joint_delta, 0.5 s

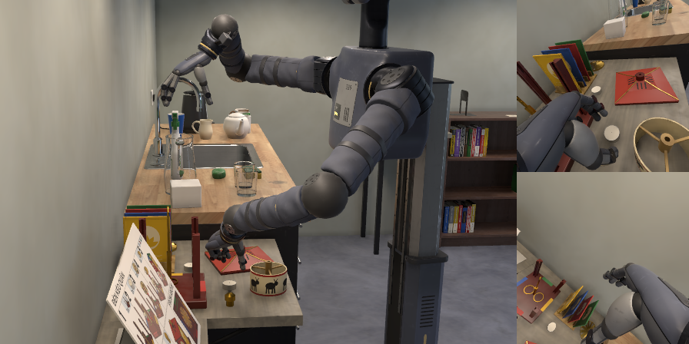R joints 89 53 -62 122 69 -98 62, 494 -198 499, 0 0 -100, 100 0 0, 96, tips 15 -12 123, 21 106 124, 4 106 125, -13 107 122, -28 104 102. L joints 52 29 -95 89 87 -26 -9, 402 -41 90, -31 -26 -91, -48 87 -9, 52, tips 15 -13 124, 24 -80 125, 6 -81 125, -10 -40 66, -22 -39 60. Torso joints 881. Base. Camera 771 1583 735, -25 -94 -23, -97 26 1

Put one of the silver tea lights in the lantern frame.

R500500500499500501500500 L451448508415530516419500t500501500i500500500r500500500l500500500 B500500500
